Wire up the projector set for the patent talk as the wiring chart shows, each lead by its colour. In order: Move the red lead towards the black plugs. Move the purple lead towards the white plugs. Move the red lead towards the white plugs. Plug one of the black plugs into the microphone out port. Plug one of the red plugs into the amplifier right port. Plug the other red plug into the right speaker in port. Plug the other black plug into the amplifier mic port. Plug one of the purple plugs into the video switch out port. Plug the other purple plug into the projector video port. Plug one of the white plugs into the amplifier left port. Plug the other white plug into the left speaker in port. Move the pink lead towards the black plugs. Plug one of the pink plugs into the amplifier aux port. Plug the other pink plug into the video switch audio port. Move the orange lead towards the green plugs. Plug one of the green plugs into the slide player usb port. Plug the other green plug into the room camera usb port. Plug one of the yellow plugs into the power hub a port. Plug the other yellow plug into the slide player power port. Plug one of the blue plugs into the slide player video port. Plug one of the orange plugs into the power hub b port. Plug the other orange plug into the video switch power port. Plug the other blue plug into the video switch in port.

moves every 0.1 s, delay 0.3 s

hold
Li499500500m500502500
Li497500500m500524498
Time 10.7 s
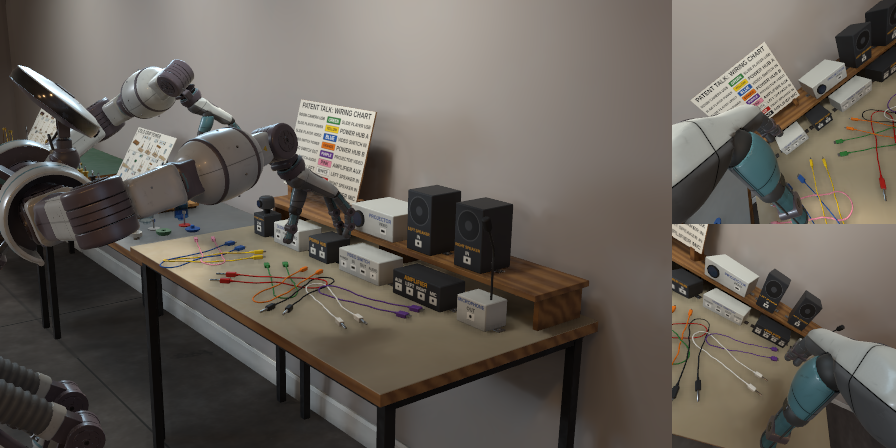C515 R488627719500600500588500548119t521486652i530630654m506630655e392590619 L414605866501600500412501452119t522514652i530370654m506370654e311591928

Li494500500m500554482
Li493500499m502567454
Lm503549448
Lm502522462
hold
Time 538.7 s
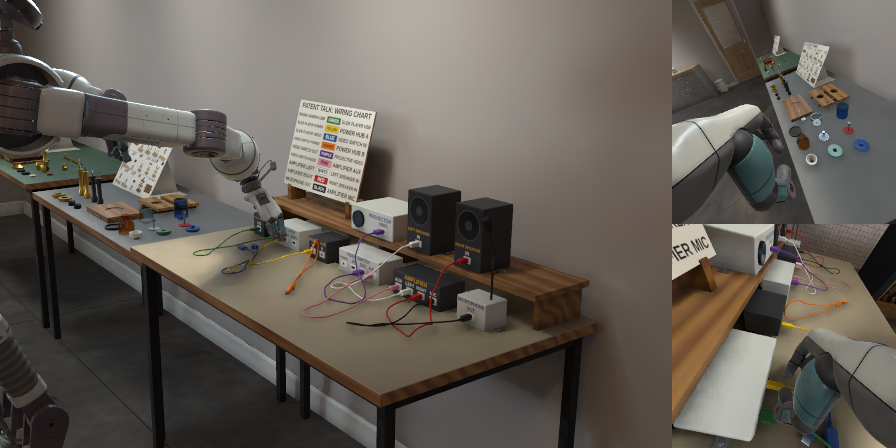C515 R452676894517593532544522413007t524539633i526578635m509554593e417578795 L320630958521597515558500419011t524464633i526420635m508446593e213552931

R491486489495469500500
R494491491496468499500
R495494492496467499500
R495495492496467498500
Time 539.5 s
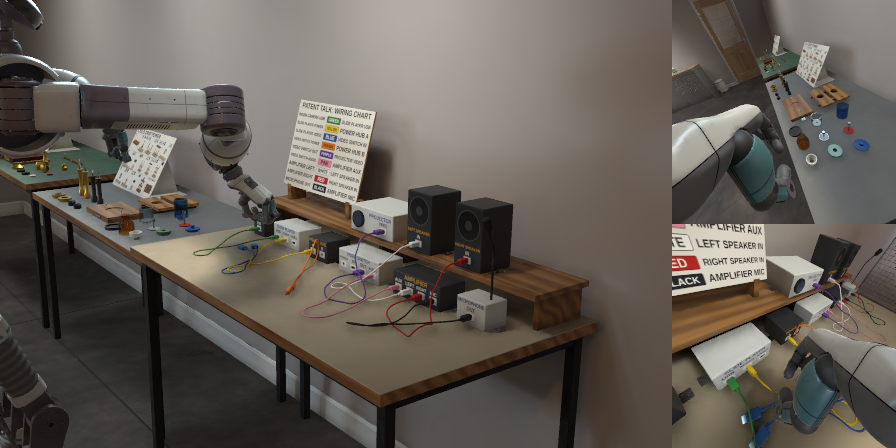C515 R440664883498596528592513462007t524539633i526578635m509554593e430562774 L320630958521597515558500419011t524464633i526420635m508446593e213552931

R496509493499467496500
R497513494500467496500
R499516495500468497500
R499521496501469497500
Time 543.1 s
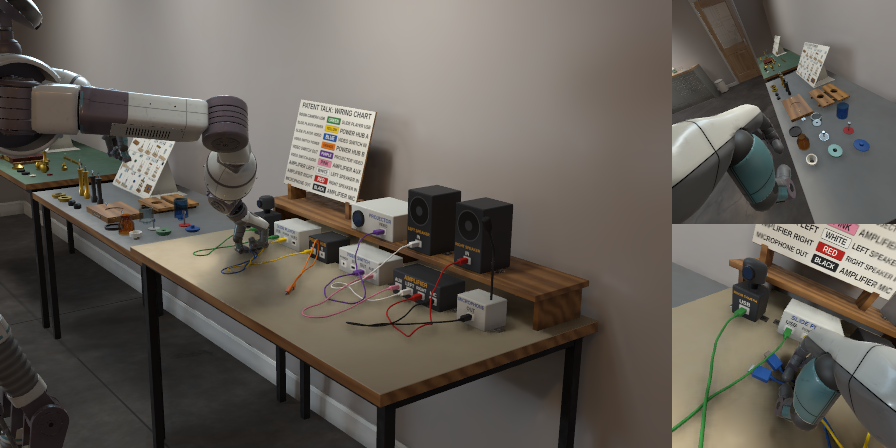C515 R433689884488598517581500558000t524544633i527569635m509554593e432571766 L320630958521597515558500419011t524464633i526420635m508446593e213552931

Rt500505500i500495499
Ri500499499
Rt501510494i502490493m500500498
Rt503520488i504480486m500499496
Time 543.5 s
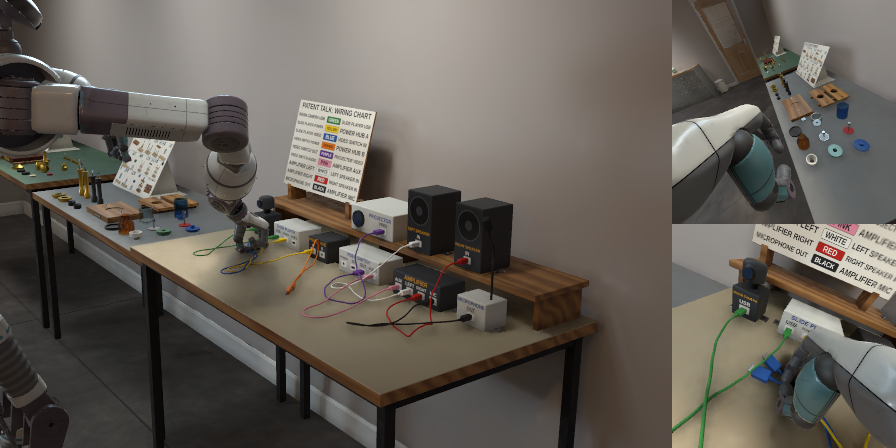C515 R433689884488598517581500558000t524547634i528566636m509554593e432571766 L320630958521597515558500419011t524464633i526420635m508446593e213552931

Rt505527481i506473479
Rm500500496
Rm500500496
Rm500500496
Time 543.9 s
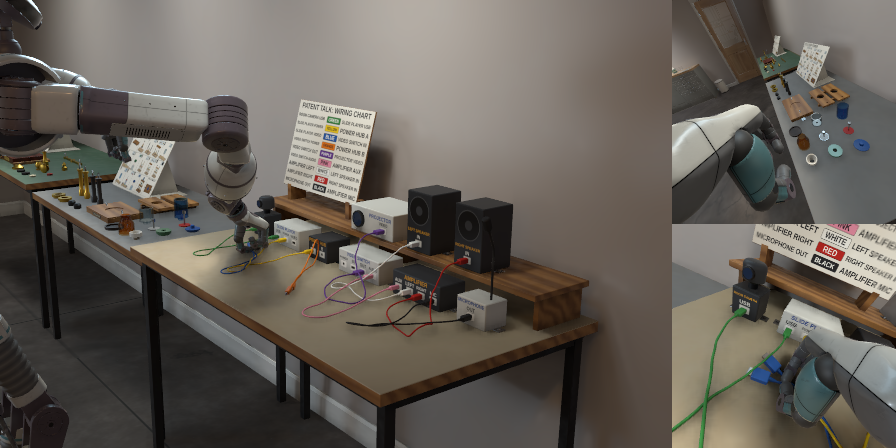C515 R433689884488598517581500558000t524549633i528565636m509554590e432571766 L320630958521597515558500419011t524464633i526420635m508446593e213552931

Rm500500496
Rm500500496
Rm500500496
Rm500500496
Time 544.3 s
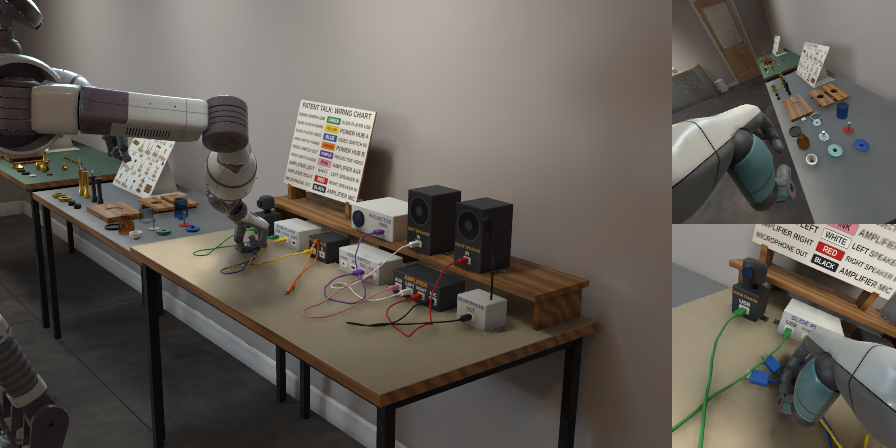C515 R433689884488598517581500558000t524549633i528565636m509553586e432571766 L320630958521597515558500419011t524464633i526420635m508446593e213552931

Rm500501497
hold
Rm500502499
hold
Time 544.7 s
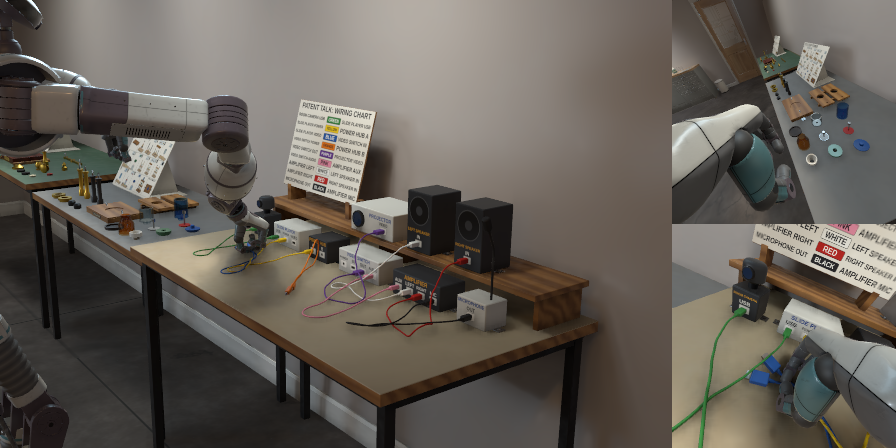C515 R433689884488598517581500558000t524549633i528565636m509554581e432571766 L320630958521597515558500419011t524464633i526420635m508446593e213552931

R499500499m500501499
R498498496
R497496492
R495495486
R492496480
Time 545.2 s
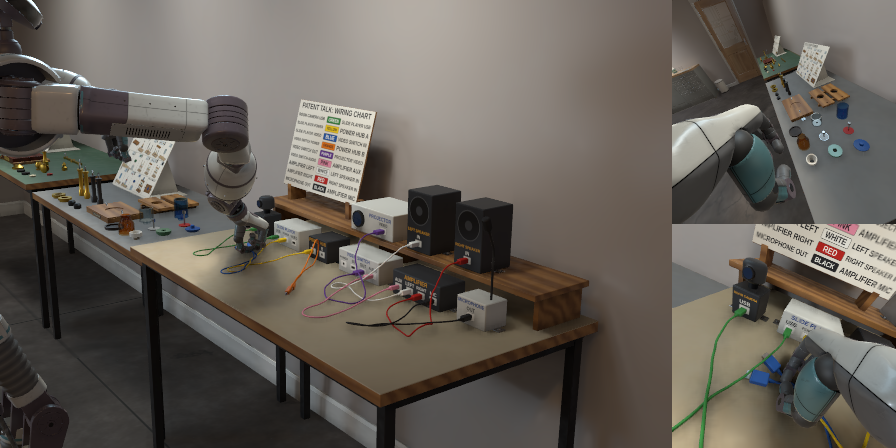C515 R432689884488598517581500558000t524549633i528565636m509556579e432571765 L320630958521597515558500419011t524464633i526420635m508446593e213552931

R488498476e506496480
R486500477e505498482
R486504479e503501485
R489505485
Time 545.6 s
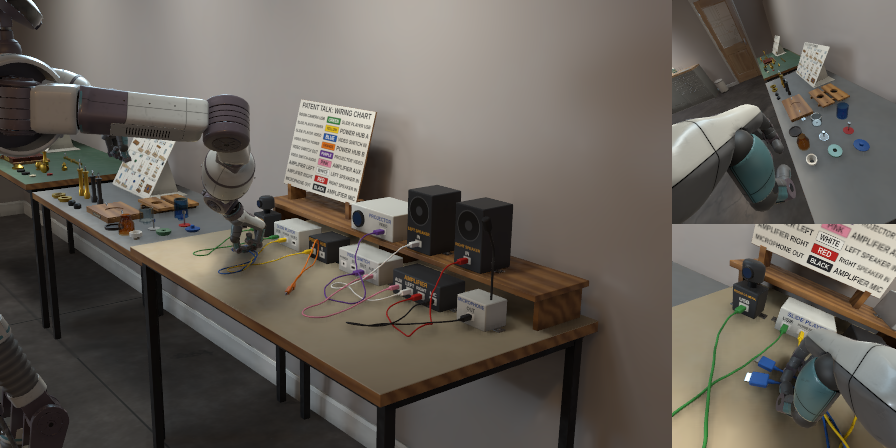C515 R429688877488598517581500558000t524549633i528565636m509556578e434570759 L320630958521597515558500419011t524464633i526420635m508446593e213552931

R492505491
R496504495
R498502498
hold
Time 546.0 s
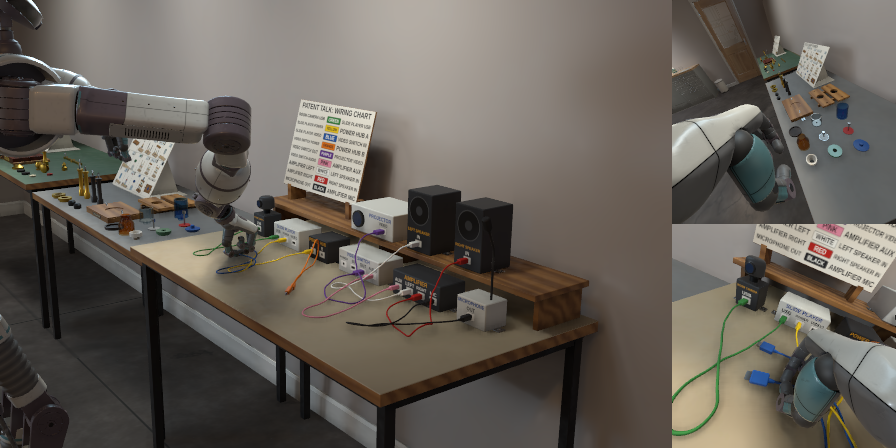C515 R424689870488598517581500558000t524549633i528565636m509556578e435571754 L320630958521597515558500419011t524464633i526420635m508446593e213552931

hold
hold
hold
Rt504524484i505477483m500500501
Rt502510492i502491492m500499506
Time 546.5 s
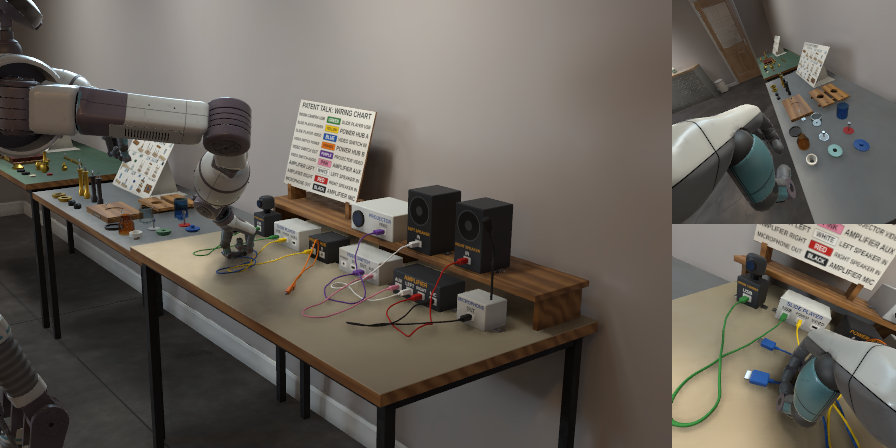C515 R424689870488598517581500558000t524549633i528565636m509556578e435571753 L320630958521597515558500419011t524464633i526420635m508446593e213552931

Rt500494498i499509498m500499511
Rt500488500i498515500m499501509
Rt499486501i496516501m499501508
Rt500490502m500500505
Rt500497500i500503500
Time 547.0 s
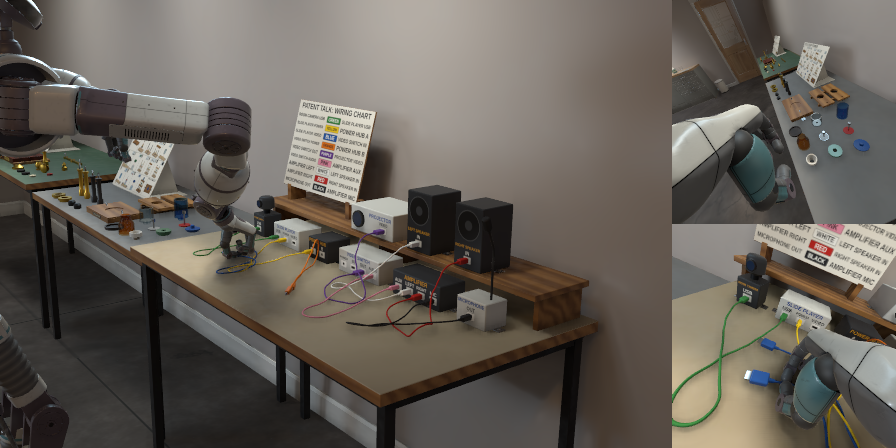C515 R424689870488598517581500558000t525545632i528572634m509555588e435571754 L320630958521597515558500419011t524464633i526420635m508446593e213552931

Ri500499500
Rt500501500
hold
hold
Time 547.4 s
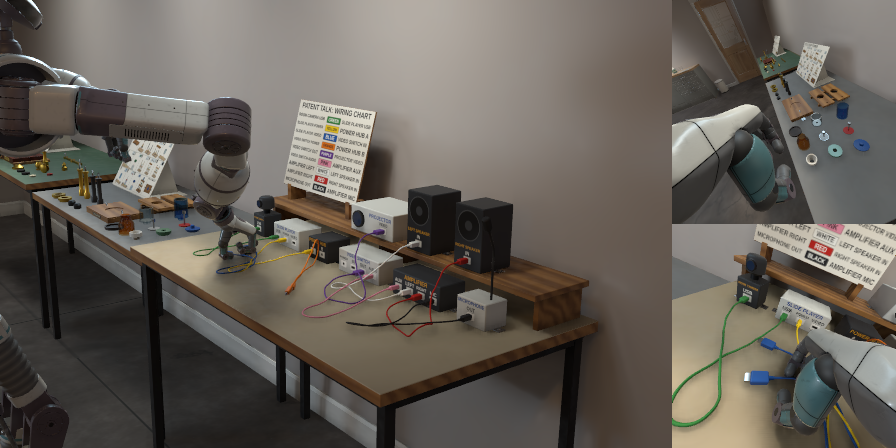C515 R424689870488598517581500558012t524536633i526581635m509555593e435571754 L320630958521597515558500419011t524464633i526420635m508446593e213552931

hold
R500498500
R500495500
R501488501
R503480503
R509478510500502502500
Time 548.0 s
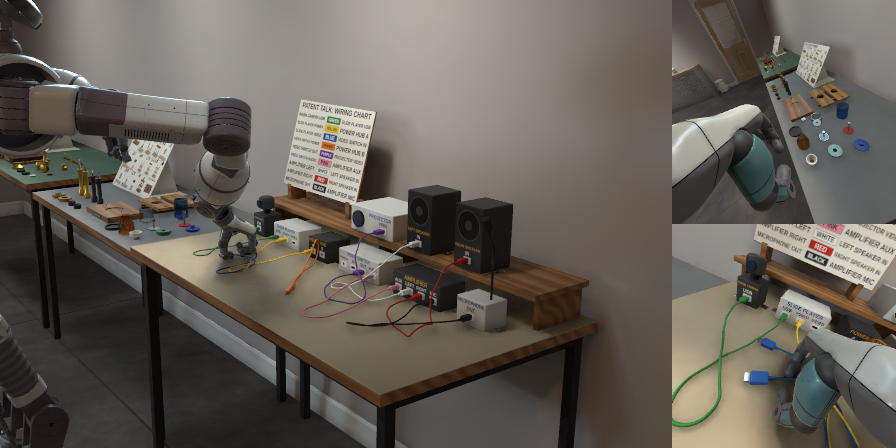C515 R424689870488598517581500558011t524536633i526580635m509555593e435571753 L320630958521597515558500419011t524464633i526420635m508446593e213552931

R518485520500505504500
R523495525499507505500
R522500525499507504500e495497524
R518501520500505503500e496498519
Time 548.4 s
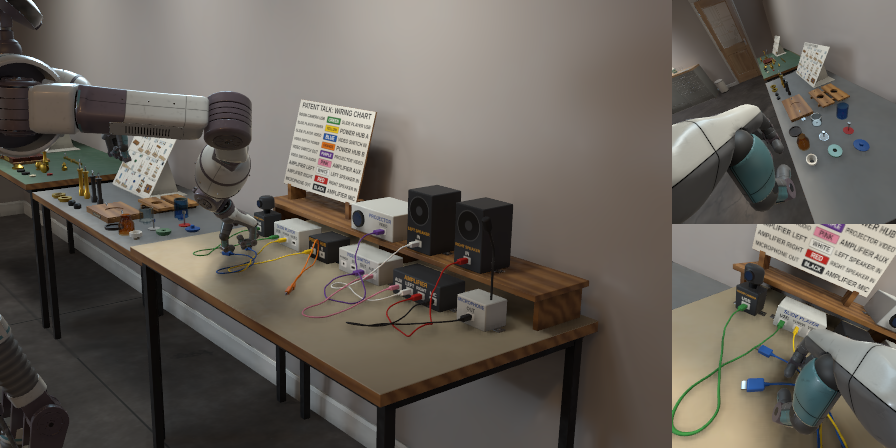C515 R426682872486598517582501557011t524536633i526580635m509555593e435566755 L320630958521597515558500419011t524464633i526420635m508446593e213552931

R511500513500503502500
R506500506500502501500
hold
hold
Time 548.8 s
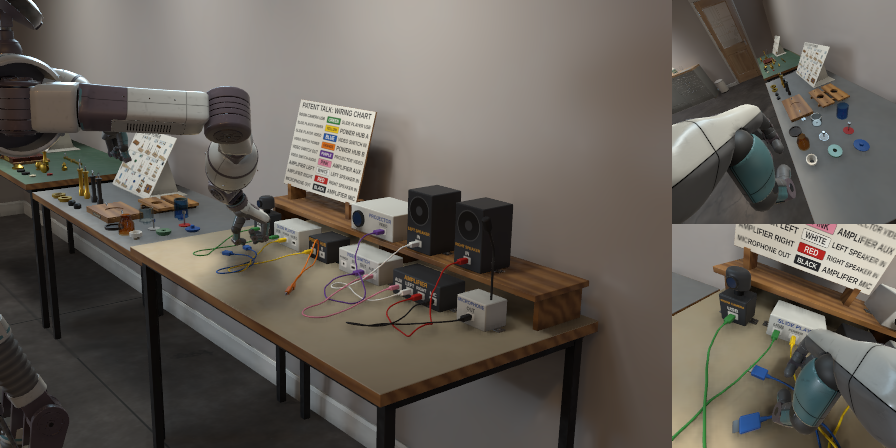C515 R434682881482597518586507550011t524536633i526580635m509555593e433565762 L320630958521597515558500419011t524464633i526420635m508446593e214552931

R500501500
hold
Ri500499500
R499501502500501500500i500498499
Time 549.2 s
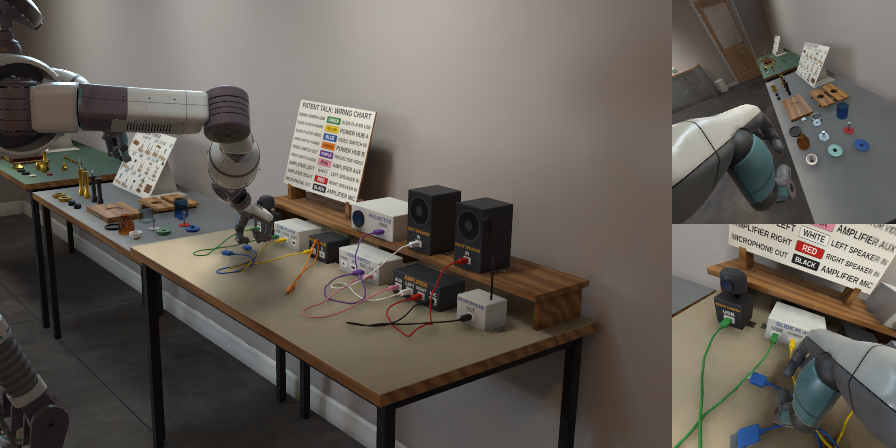C515 R435682882482597518587507549011t524536633i526580635m509555593e433565763 L320630958521597515558500419011t524464633i526420635m508446593e213552931

R498503505500503500500t500506497i501493497m500500497
R495507510500505500500t500501500i500499500m500499500
R494510513500507499500t500504498i500496499m500500499
R495515513500506499500t500498502i500503502m500500502
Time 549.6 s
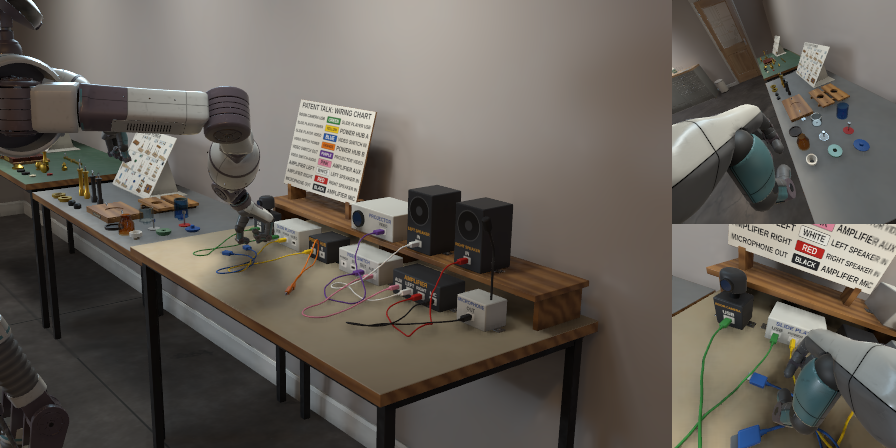C515 R435682883482597518588507548009t524537633i526578634m509555592e433566764 L320630958521597515558500419011t524464633i526420635m508446593e213552931

R496518509500504499500i500502501
R498515504
R499509502t500499500
R500505500
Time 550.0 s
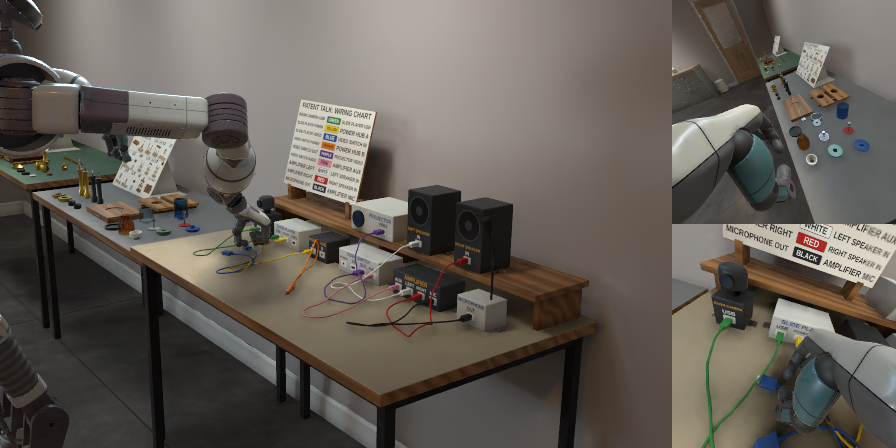C515 R433688888484597519591507541007t524539633i527577635m509554593e431571770 L320630958521597515558500419011t524464633i526420635m508446593e213552931

hold
Ri499501501
Rm499500500
hold
